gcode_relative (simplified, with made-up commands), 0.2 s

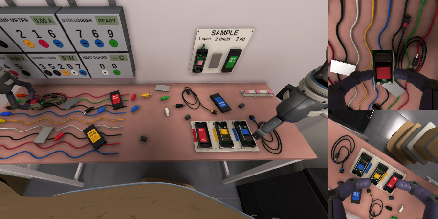R 291 -228 208, 0 -1 -100, -64 77 0, 42, tips 0 -30 131, 0 29 131. L 351 641 85, 0 0 -100, 93 38 0, 32, tips 0 25 130, 0 -23 130. Base. Head 9 54. Camera 88 18 526, 58 9 -81, 16 -99 0

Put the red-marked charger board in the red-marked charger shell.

T1 G91 G1 X-0.1 Y0.0 Z-0.1 A-0.1 B0.0 C0.0 S42.5
T2 G91 G1 X0.6 Y0.5 Z0.2 A0.0 B0.0 C0.0 S17.5
M100 (base) 1.9 -30.1 -0.1
